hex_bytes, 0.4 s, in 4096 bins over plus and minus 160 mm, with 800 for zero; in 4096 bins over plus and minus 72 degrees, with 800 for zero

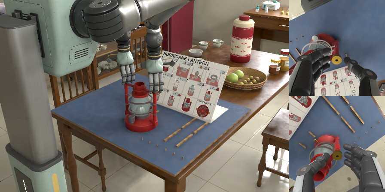R 30 624 1350, 0 100 0, 14 0 -99, 35, tips 0 -27 145, 23 25 147, 0 26 147, -23 25 147. L -110 625 1463, 0 100 0, -41 0 91, 34, tips 0 27 145, 23 -25 147, 0 -25 147, -23 -25 147. Base. Camera 863, -1 44 90, 100 3 0

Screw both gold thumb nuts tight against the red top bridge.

7FE80E80A803801289B948008008008008008008008008008008008008088007FC7FA803279B9E800800800800800800800800800800800800800800800
